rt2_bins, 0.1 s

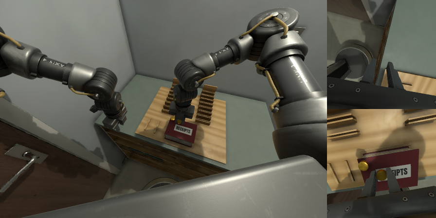R 422 -155 114, -1 -1 -100, -45 -89 1, 23. L 451 160 110, 7 12 -99, 87 -50 0, 26. Base. Camera 125 -13 612, 62 -11 -78, -18 -98 0

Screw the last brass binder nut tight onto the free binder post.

0 123 143 127 128 128 146 255 128 128 128 128 128 128 195 128 128 128
